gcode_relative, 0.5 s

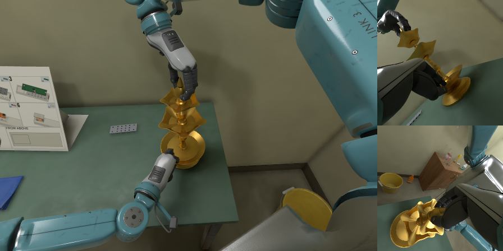R 468 -190 293, 0 -1 -100, -99 -17 0, 22, tips 15 26 124, 21 62 125, 4 64 125. L 419 -133 62, 46 -49 -74, -51 54 -67, 0, tips 15 -36 123, 21 -49 125, 2 -51 124. Base. Head -28 49. Camera 140 -36 572, 58 -31 -75, -46 -89 0

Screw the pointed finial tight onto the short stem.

T1 G91 G1 X-1.2 Y3.0 Z-0.7 A0.3 B-0.3 C-56.4 S7.0
T1 M100 (thumb) 0.9 9.7 -4.7
T1 M100 (index) -0.3 -6.4 -3.4
T1 M100 (middle) 0.3 -3.9 -1.6
